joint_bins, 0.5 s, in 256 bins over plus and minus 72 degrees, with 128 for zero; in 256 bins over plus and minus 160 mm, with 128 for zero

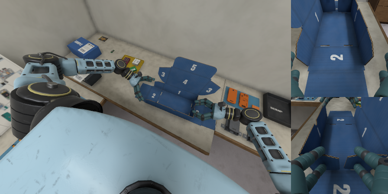R joints 20 48 -37 88 114 -69 0, 424 -134 62, -7 88 -46, 100 8 1, 50, tips 19 -33 131, 19 34 131, -19 36 131, -19 -34 131. L joints 42 70 -75 100 135 -47 -6, 400 176 59, 4 -83 -55, -100 -5 0, 112, tips 19 83 121, 19 -82 121, -19 -81 121, -19 82 122. Torso joints 720. Base. Head 29 63. Camera 102 31 600, 40 22 -89, 48 -88 0

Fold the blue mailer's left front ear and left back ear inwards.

128 128 128 128 128 128 128 170 127 128 127 128 127 129 128 126 127 128 128 128 121 123 133 125 142 129 117 255 128 131 126 128 125 126 128 125 126 128 132 126 128 128 128 128 128 128
